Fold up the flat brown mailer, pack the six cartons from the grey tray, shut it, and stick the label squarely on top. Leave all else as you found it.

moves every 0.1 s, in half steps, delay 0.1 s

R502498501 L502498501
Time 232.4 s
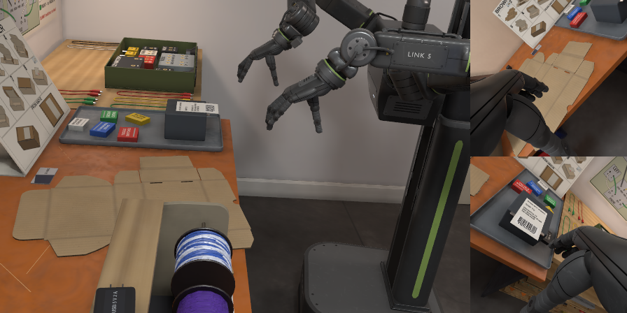C524 R522602598500600500401500511081t513490603i518589604m503589605r489590602l476588586e556541669 L536595499500600500599500489081t513510603i518411604m503410605r489410602l476412586e632551482

R502496501 L502494501
R502488501e498488499 L502486501e498488499
R503474502e500476500 L503474502e500476500
R503460502e500462500 L503460502e500462500
R503450502e500454500 L503450502e498456499
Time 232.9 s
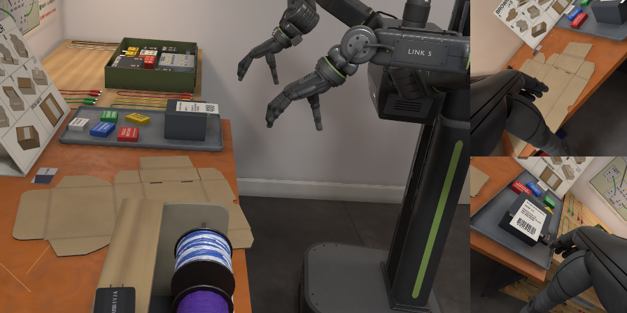C524 R522600598500600500401500511081t513490603i518589604m503589605r489590602l476588586e556539669 L536593499500600500599500489081t513510603i518411604m503410605r489410602l476412586e632549482

R502438501e502446501 L502438501e498450499
R501438503e502446501 L501438503e498448499
R501442503e500448500 L501442503e498448499
R503448502e498448499 L503446502e498448499
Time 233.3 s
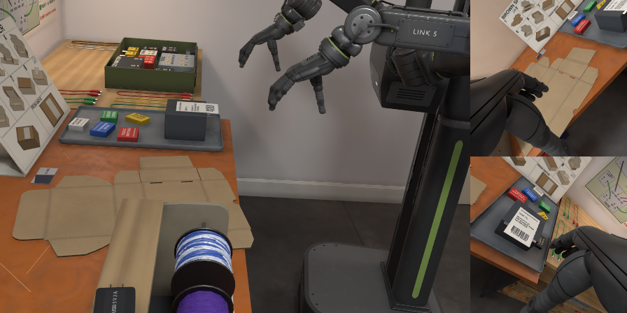C524 R522589598500600500401500511081t513490603i518589604m503589605r489590602l476588586e556528670 L536582499500600500599500489081t513510603i518411604m503410605r489410602l476412586e632539482

R503444502e499446497 L503444502e500446500
R503448502e499448497 L503448502e500448500
R502448501e499450497 L502448501e498450499
R502448501e499450497 L502448501e498450499
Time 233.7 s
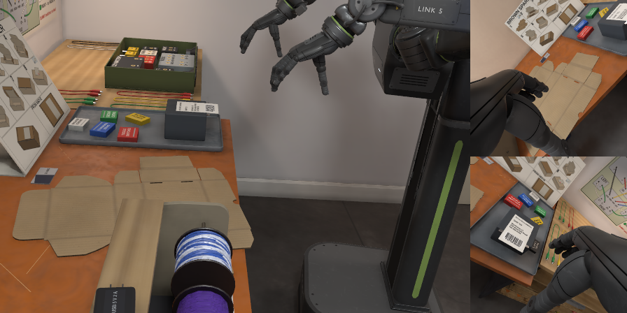C524 R522581598500600500401500511081t513490603i518589604m503589605r489590602l476588586e556521670 L536573499500600500599500489081t513510603i518411604m503410605r489410602l476412586e633531482

R502446501e498450499 L502446501e498450499
R503448502e498448499 L503448502e498448499
R503446502e498448499 L503446502e498446499
R503446502e499446497 L503446502e498446499
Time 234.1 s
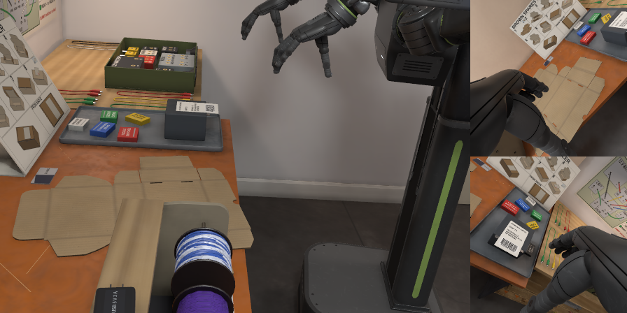C524 R522570598500600500401500511081t513490603i518589604m503589605r489590602l476588586e556509669 L536563499500600500599500489081t513510603i518411604m503410605r489410602l476412586e632520482

R502444501e501446498 L502444501e498446499
R502448501e501448498 L502446501e498448499
R502448501e500450500 L502446501e498450499
R503454502e498452499 L502452504e498450499
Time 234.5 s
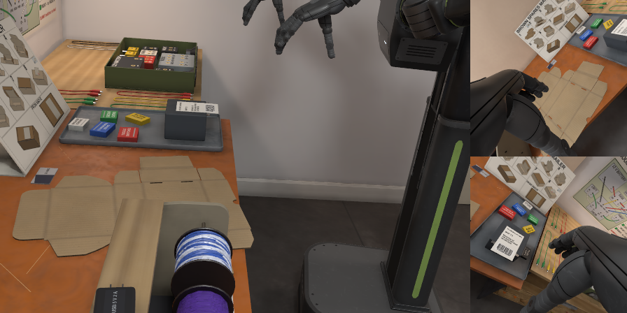C524 R522561598500600500401500511081t513490603i518589604m503589605r489590602l476588586e556500669 L536554498500600500599500489081t513510603i518411604m503410605r489410602l476412586e632511482

R502462504e497458498 L502462504e498452499
R502476504e497472498 L503476502e498466499
hold
hold
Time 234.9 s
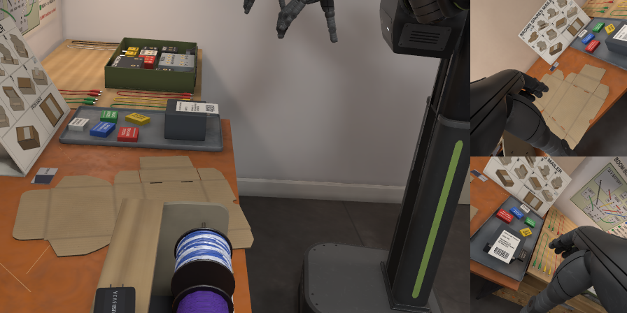C524 R522555598500600500401500511081t513490603i518589604m503589605r489590602l476588586e556495669 L536548499500600500599500489081t513510603i518411604m503410605r489410602l476412586e632504482

hold
hold
R505510537500486500500t500502501i500498501m500498500r500498500l500499501e515490536 L490514541498514499500t500498501i500502501m500502500r500502500l500501501
R505522573501472498500t500507501i500493501m500492500r500492500l500495503e522504584 L476530580498528499500t500493501i500507501m500508500r500508500l500505503
R504532600501462496500t500511501i500488501m500488500r500488500l500491504e529522617 L467542610498538496500t500489501i500512501m500512500r500512500l500509504
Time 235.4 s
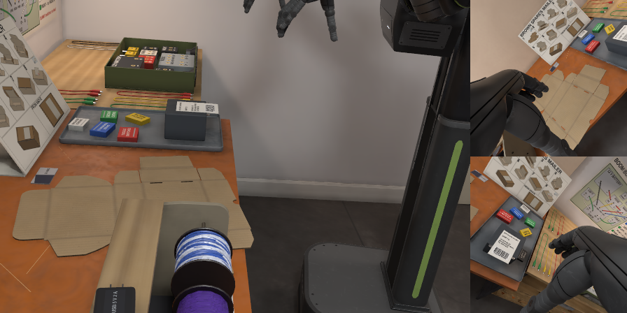C524 R522555599500600500400500509081t513490603i518589604m503589605r489589602l476588586e556494671 L535548500500600500599500487081t513510603i518411604m503411605r489410602l476412586e632504482

R504536608501460496500t500512500i500488500m500488500r500488500l501491504e534536623 L465544616498540496500t500487500i500512500m500512500r500512500l501509504
R505536606501460496500t500512500i500489500m500488500r500488500l501492503 L465546616498540496500t500488500i500511500m500512500r500512500l501508503
R507534603501460496500i500496500m500493500r500494500l500493502 L466546611498540499500t500495500i500499500m500504500r500506500l500506502
R505534601502460497500t500511500i500494500r500494500l500492501 L467546610499540497500t500488500i500506500m500504500r500507500l500508501
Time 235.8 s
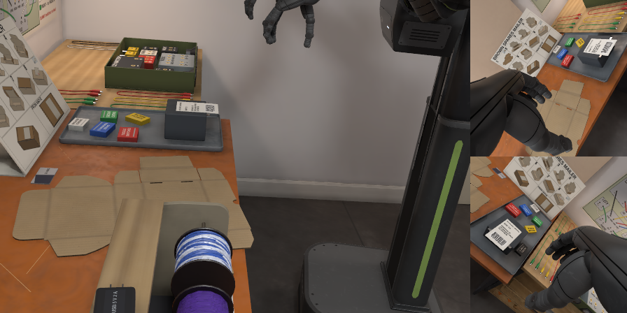C524 R522563619503600501402503482054t513506604i518572606m503573605r490573602l477576591e565501697 L528558522503600497592496461054t513494604i518427606m503427605r490427602l477424591e611514476

R504532603502460497500t500502500i500499500m500498500r500498500l500497500 L467544610499540497500t500497500i500502500r500502500l500503500
R506534604502462497500t500505500i500498500m500498500r500497500l500498500e571542589 L466544614499540497500t500497500i500503500m500505500r500503500l500503500
R505534606501462496500t501519497i500490499m500493499e573538579 L466544614498538499500t500495500i500502500m500502500e366636541
R506536604501460496500t500503500i500498500m500499500 L466546614498538499500t501481496i500510499m500505499e378604554
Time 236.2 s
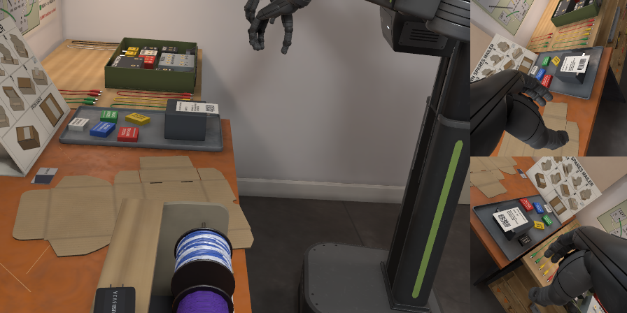C524 R523569637504600503409505459044t513513605i518569606m503569605r490569602l477571592e577509714 L522566541504600496579494439046t513489605i518429606m503431605r490431602l477430592e587538478

R506534604501460496500t500494500m500499500 L466544614498540499500t500500499i500500499m500501500e390568559
R506534604502460497500 L466544614499540497500t500507500i500499500e396540564
R506532597502462497500 L469542606498538499500i500497500e406518563
R504522567502474497500t500498500 L479530572498526499500e437506545
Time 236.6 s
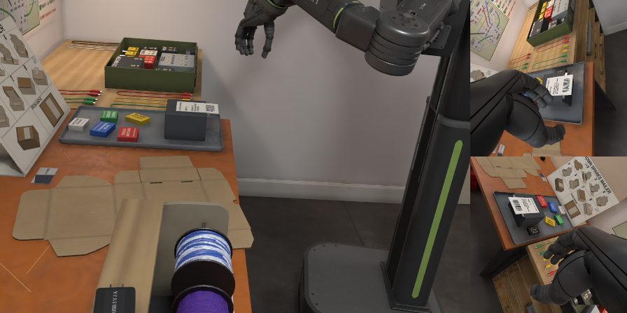C524 R523574654506600504420507440042t513513604i518567606m503567605r490568602l477570592e587514722 L516573559505600494565492424039t513484604i518432605m503433605r490432602l477430592e572547486

R503510533501486498500 L491514535e469498522
hold
hold
R502496497502500501500 L502498497
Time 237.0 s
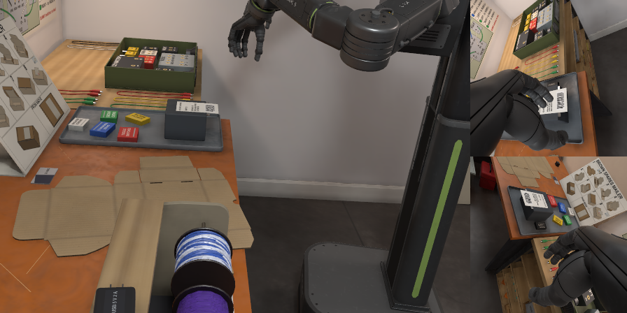C524 R524578662507600505428508431044t513511604i518568606m503567605r490568602l477570592e592518725 L513577568505600492555491417044t513489604i518432605m503432605r490432602l477430592e564547492

hold
hold
hold
hold
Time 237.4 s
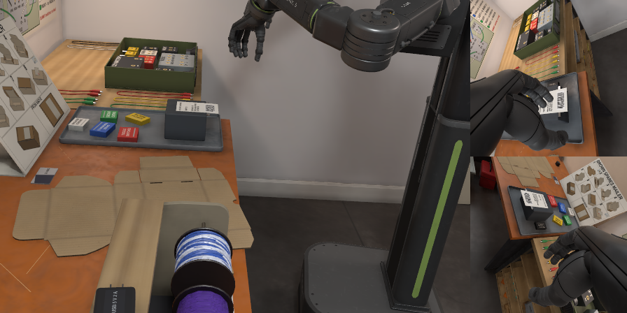C524 R523577662506600505428508431044t513511604i518568606m503567605r490568602l477570592e592518725 L513577568505600493555491417044t513489604i518432605m503432605r490432602l477430592e564547492

L504498498
R506498499
hold
L503498499
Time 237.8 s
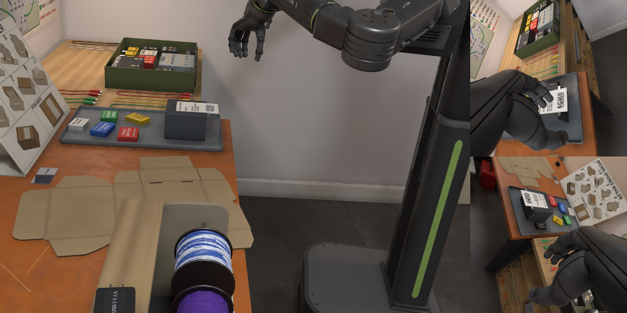C524 R524577662506600506428508431044t513511604i518568606m503567605r490568602l477570592e592518725 L513577568505600493556491417044t513489604i518432605m503432605r490432602l477430592e565547492

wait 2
B500502501
B501508502
B503518504
B504528506
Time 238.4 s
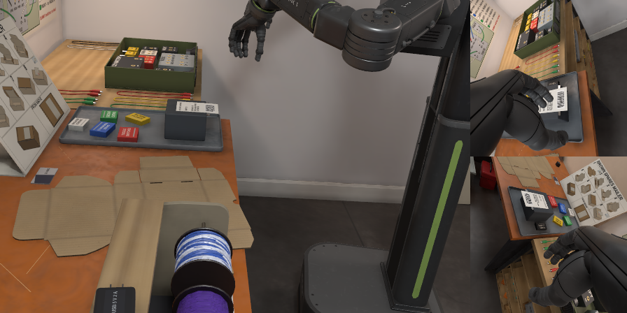C524 R524577661506600505428508431044t513511604i518568606m503567605r490568602l477570592e591518724 L513577567505600492556491417044t513489604i518432605m503432605r490432602l477430592e565547490

B505536509
B505544511
B506551512
B507557513
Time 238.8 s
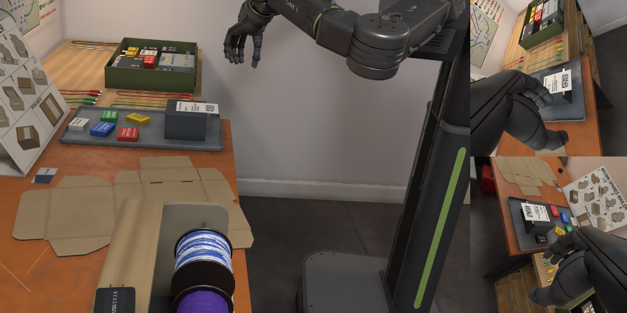C524 R517577640506600506430508429044t513511604i518568606m503567605r490568602l477570592e582518702 L510577546505600493558491419044t513489604i518432605m503432605r490432602l477430592e564547468

B508562515
B508565516
B508567516
B508567516
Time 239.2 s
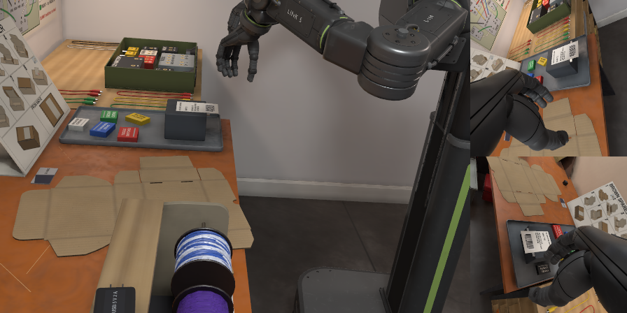C524 R511577613506600506433508426044t513511604i518568606m503567605r490568602l477570592e574518680 L507577518505600493561491421044t513489604i518432605m503432605r490432602l477430592e564547445

B508566516
B508564516
B507560515
B507555513
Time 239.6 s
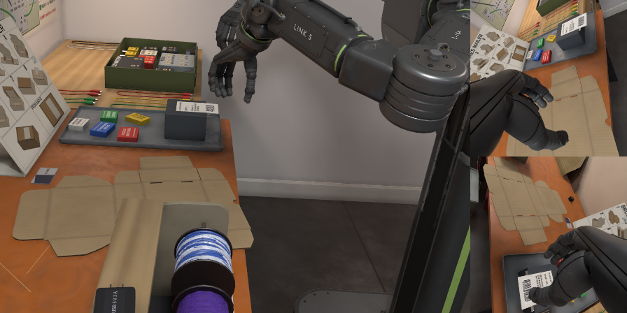C524 R504577579505600506437508423044t513511604i518568606m503567605r490568602l477570592e564518649 L505577484505600493565491424044t513489604i518432605m503432605r490432602l477430592e565547414

B506549511
B505541510
B504533508
B503524506
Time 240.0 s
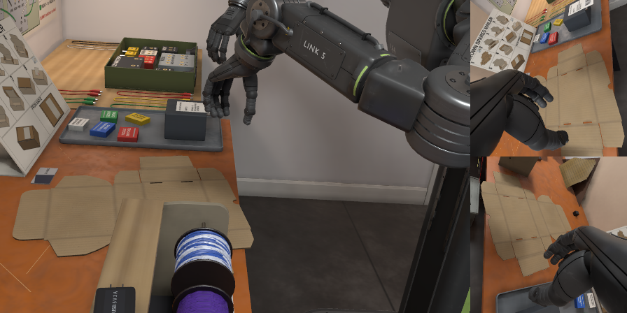C524 R500577550505600507440509421044t513511604i518568606m503567605r490568602l477570592e557518622 L504577455506600494568492427044t513489604i518432605m503432605r490432602l477430592e567547387

B502515504
hold
hold
R498502503500502500500 L499500504500498500500 B500500500
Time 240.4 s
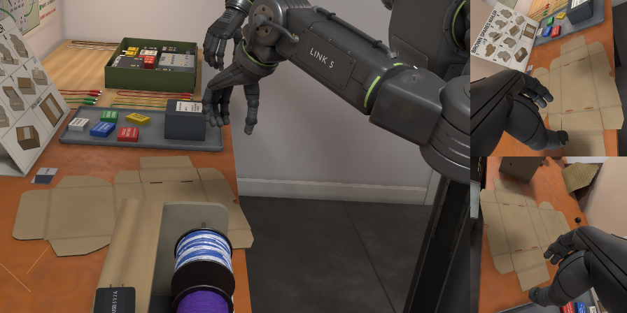C524 R499577544505600507440509420044t513511604i518568606m503567605r490568602l477570592e556518618 L504577449506600494569492428044t513489604i518432605m503432605r490432602l477430592e568547383

R478518493501510498500 L488516497498484499500
R455534480501520498500 L473536487499466497500
R438548474502528497500 L463550483499456497500
R432552477502532497500 L459552485499452497500
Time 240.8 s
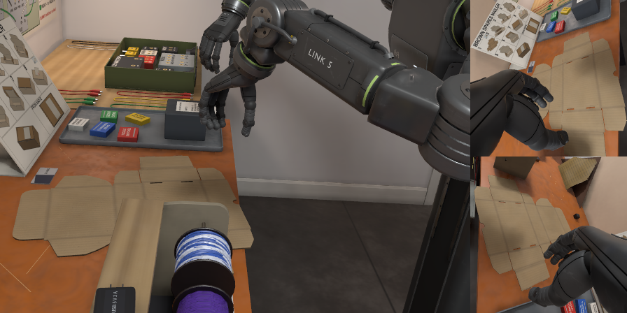C524 R496580543507600507436509423044t513511604i518568606m503567605r490568602l477570592e552518615 L502580449507600494575491434044t513489604i518432605m503432605r490432602l477430592e567548384

R432552480504532498500 L460552488498452496500
R433550478503532499500e442510443 L462550489498450496500
R433550478503532499500e444510440 L462552489498450496500
R432552477503532499500e444516435 L461552487499450497500e476516522
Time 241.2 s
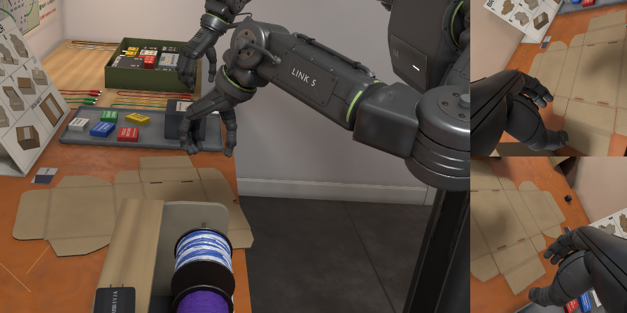C524 R482591539511599507422513439044t513511604i518568606m503567605r490568602l477570592e539520603 L494590446512599496592487462044t513489604i518432605m503432605r490432602l477430592e563553388

R432552477503532499500e448522433 L461552487498450499500e470506524
R432552477503532499500e451528432 L461552487497452498500e470508524
R433552478503532499500e454532427 L460550488497452498500e465504528
R433552478503532499500 L460550488498452496500e465508532
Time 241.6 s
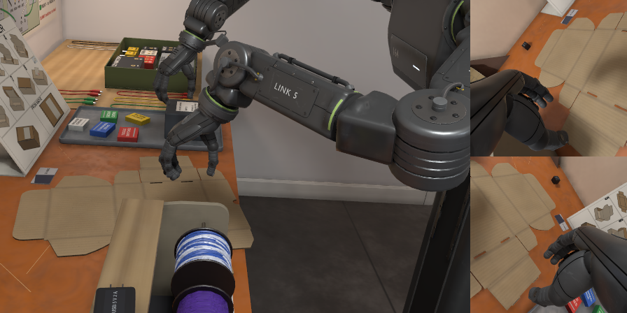C524 R469600534514599506412516456044t513511604i518568606m503567605r490568602l477570592e530524591 L486600444516599500598485491044t513489604i518432605m503432605r490432602l477430592e558555392

R433550478503532499500 L458550487498450499500e464506534
R437548480503530499500 L463548488498452499500e464504534
R457532486502522501500 L475532491498468499500e475500524
hold
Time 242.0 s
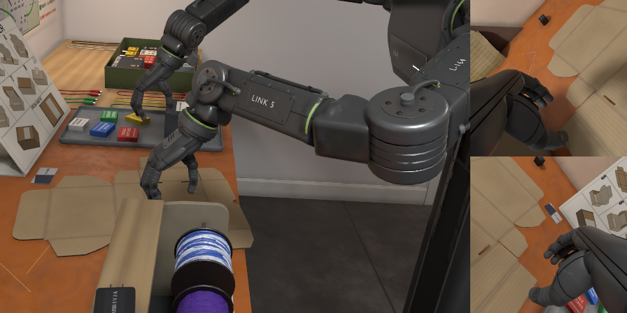C524 R459608531517598505406518471044t513511604i518568606m503567605r490568602l477570592e525529581 L480608442517598503597482517044t513489604i518432605m503432605r490432602l477430592e554555396

R497502498
R502498501 L503498502499498502500
hold
hold
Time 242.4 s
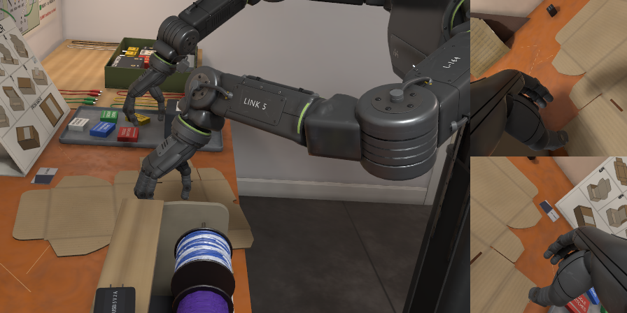C524 R456610530517599504404517476044t513511604i518568606m503567605r490568602l477570592e524531578 L478610442517598504595482524044t513489604i518432605m503432605r490432602l477430592e552555397

hold
hold
hold
R503498502 L503498502
hold
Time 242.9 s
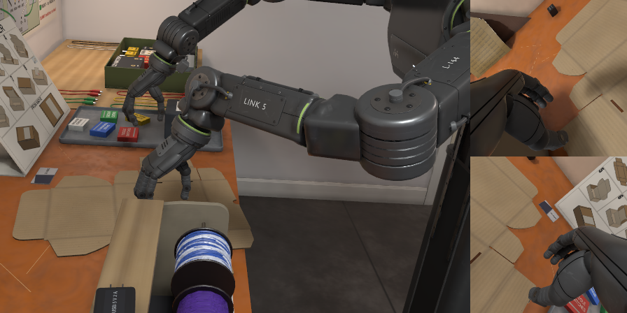C524 R456610530517599504404517476044t513511604i518568606m503567605r490568602l477570592e524531578 L478610442517598504595483524044t513489604i518432605m503432605r490432602l477430592e552555397

hold
hold
R500528500 L501528498
R499556497 L501556496
R498578496 L499578494
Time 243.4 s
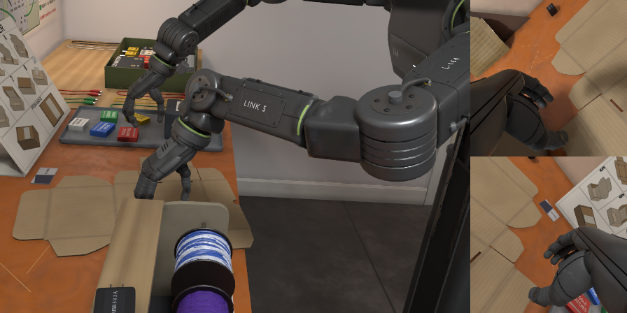C524 R456615530517598504404517476044t513511604i518568606m503567605r490568602l477570592e524534576 L478614441517598504595482524044t513489604i518432605m503432605r490432602l477430592e553557398

R498580496 L497580493
R499580497 L500580493
R501576496 L502576494
R502564497 L503566495
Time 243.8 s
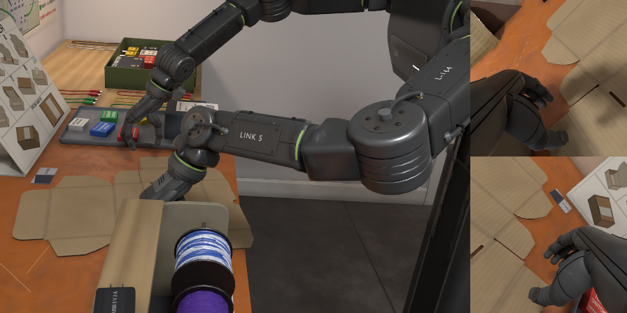C524 R455627529517598504405518476044t513511604i518568606m503567605r490568602l477570592e523542573 L477627440517598504595482524044t513489604i518432605m503432605r490432602l477430592e553562400

R503552499 L503552499e494518517
R504530501 L504532501
hold
hold
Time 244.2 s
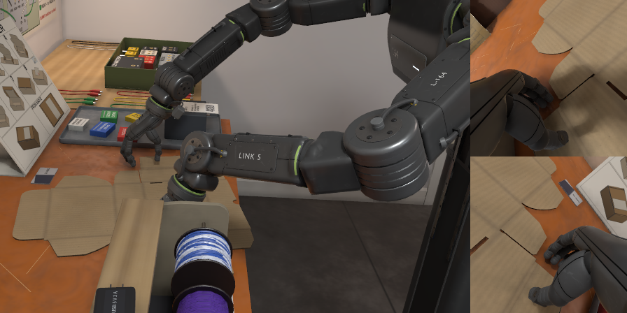C524 R455636529517598504404517476044t513511604i518568606m503567605r490568602l477570592e524550568 L478636440517598504595482524044t513489604i518432605m503432605r490432602l477430592e553565403

R503498502500498500500
hold
hold
hold
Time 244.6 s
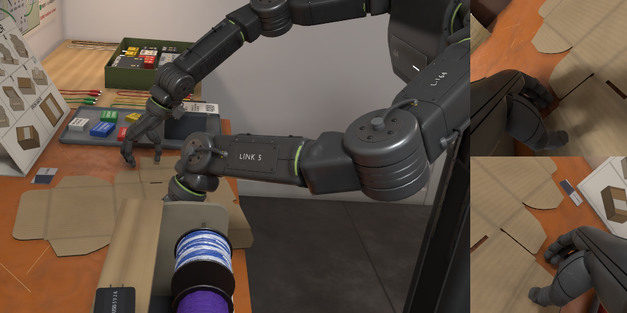C524 R455636529517598504405517475044t513511604i518568606m503567605r490568602l477570592e524550568 L478636440517598504595482524044t513489604i518432605m503432605r490432602l477430592e553565403

R503500499
R503502499 L502502501
R504506498e499504487 L502506501
R506510499 L502510501
R504510498 L502510501
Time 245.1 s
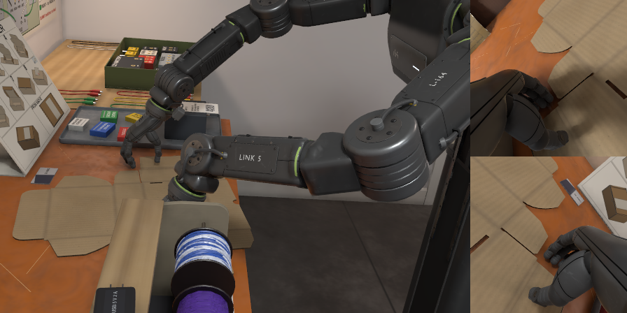C524 R455637528517599504405517475044t513511604i518568605m503567605r490568602l477570592e524550567 L478637440517598504595483524044t513489604i518433605m503433605r490432602l477430592e553566403

R503498502 L502498501
hold
hold
Li500500501
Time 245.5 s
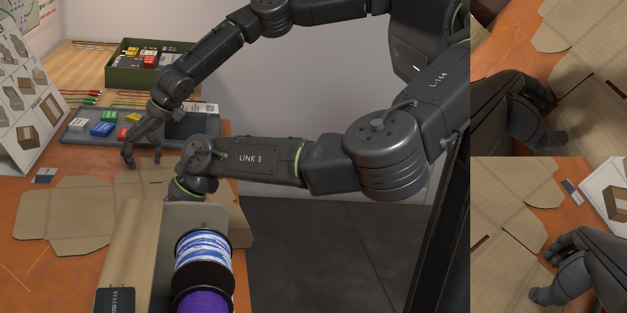C524 R455637529517599504405517475044t513511604i518567605m503567605r490568602l477570592e524550567 L478637440517598504595483524044t513489604i518433605m503433605r490432602l477430592e553566403

hold
hold
R512498500 L507502500
R522500500500502500500 L513504502
R539500509500504500500 L518504505
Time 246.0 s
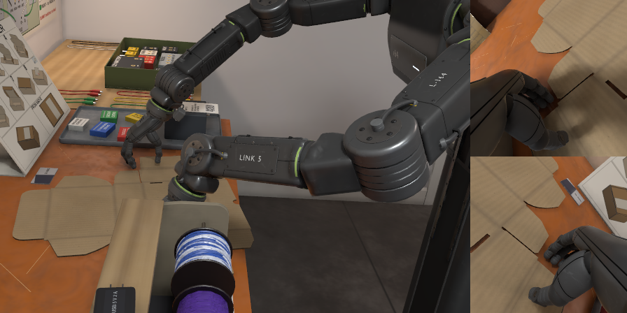C524 R456637529517599504405517475044t513511604i518568605m503567605r490568602l477570592e524550568 L478637440517599504595483524044t513489604i518432606m503432605r490432602l477430592e553566403

R555500519500508500500e509484551 L523504508501502498500
R568500528500510500500e517490569 L531504515501506498500
R575500532500512500500e521492571 L538504522501510498500
R578500534499512497500i500499499e525490569 L542504530499512497500i500502499
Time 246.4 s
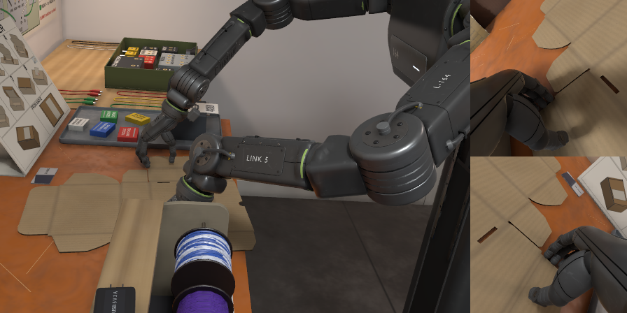C524 R465637532516599504403516480044t513511604i518568605m503567605r490568602l477570592e525547576 L481637441516599504596483522045t513489604i517431606m503432605r490432602l477430592e555566401

R580500535499512497500e523490560 L546504532499514497500
R580500535499512497500i500499500 L546504532499514497500
R580500535501514498500 L546502532501516498500i501501500
R575500532501512498500 L544502531501514498500
